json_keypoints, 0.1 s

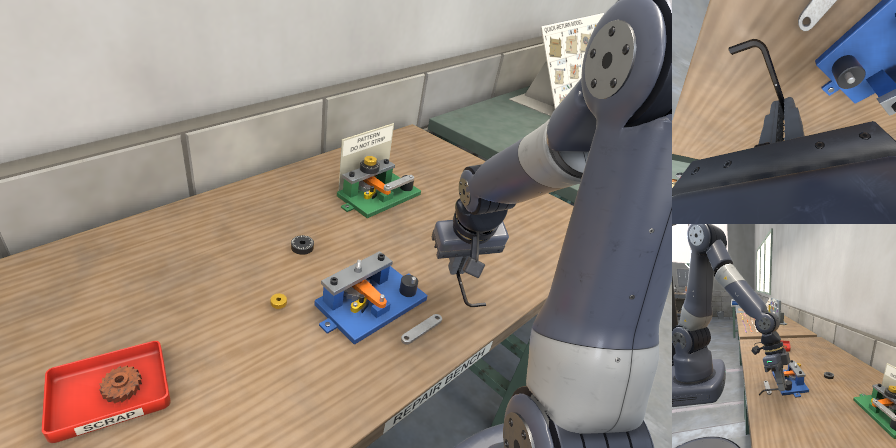R 388 -229 73, 21 -23 -95, 51 86 -9, 5. Base. Camera 14 365 641, 63 -51 -59, -60 -80 5
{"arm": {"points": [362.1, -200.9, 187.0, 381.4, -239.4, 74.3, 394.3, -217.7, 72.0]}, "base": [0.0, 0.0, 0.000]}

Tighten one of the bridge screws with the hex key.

{"arm": {"points": [358.3, -191.7, 197.1, 392.9, -237.1, 91.0, 403.8, -220.3, 89.3]}, "base": [0.0, -0.1, 0.000]}
